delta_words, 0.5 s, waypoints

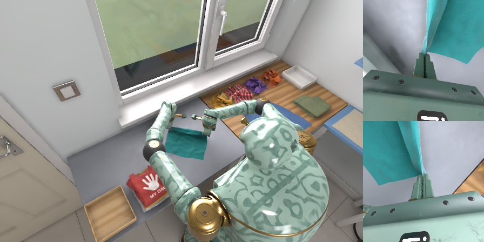R 192 962 664, 4 98 20, 20 -20 96, 2. L -24 965 705, 3 98 20, -20 20 -96, 2. Base. Camera 1049, 4 79 61, 100 -5 0

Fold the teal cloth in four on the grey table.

R left 6 down 1 near 38 tipnear 6 tipleft 1 close 2 L left 7 near 39 tipnear 6 tipleft 1 open 2 B500500500
